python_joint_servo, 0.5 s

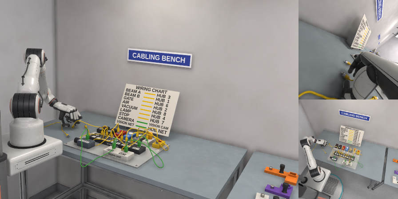R joints -42 51 85 152 -84 -28, 616 254 11, 5 -24 -97, 54 -81 23, 14, tips 25 41 155, 24 92 157, 9 61 105, -14 57 94, -30 56 85. Torso joints 573. Base. Camera -796 -1127 671, 85 48 -22, 50 -87 6
arm.servo_j([-0.737, 0.887, 1.491, 2.650, -1.462, -0.482])
arm.gripper.move(0.014)
arm.move_thumb(0.025, 0.041, 0.155)
arm.move_index(0.024, 0.092, 0.157)
arm.move_middle(0.009, 0.061, 0.105)
arm.move_ring(-0.014, 0.057, 0.094)
arm.move_little(-0.030, 0.056, 0.085)
torso.move(0.573)
base.move(0.000, 0.000, 0.000)

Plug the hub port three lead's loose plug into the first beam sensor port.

arm.servo_j([-0.723, 0.788, 1.663, 2.491, -1.240, -0.346])
arm.move_index(0.025, 0.091, 0.156)
arm.move_ring(-0.014, 0.057, 0.093)
arm.move_little(-0.031, 0.056, 0.084)
